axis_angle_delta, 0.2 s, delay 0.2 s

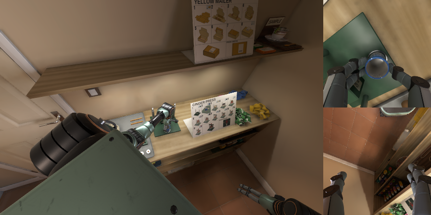R 420 -270 1036, 25 0 -97, 0 100 0, 126, tips 0 -75 146, 12 74 147, -12 74 147. L 508 342 918, 2 -1 -100, -93 -36 -1, 39, tips 0 29 145, 12 -27 147, -12 -26 146. Base. Head 41 48. Camera 113 53 1705, 50 44 -74, 66 -75 0

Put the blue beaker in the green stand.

right position: 0.0 0.0 0.0
left position: 0.0 -0.1 -0.5; rotation: 0.49 -0.87 0.06 0.1; gripper: 4.2; thumb: 0.0 0.2 0.0; index: 0.0 -0.2 0.0; middle: 0.0 -0.2 0.0
base: 0.0 0.0 0.0
head: -0.1 0.0
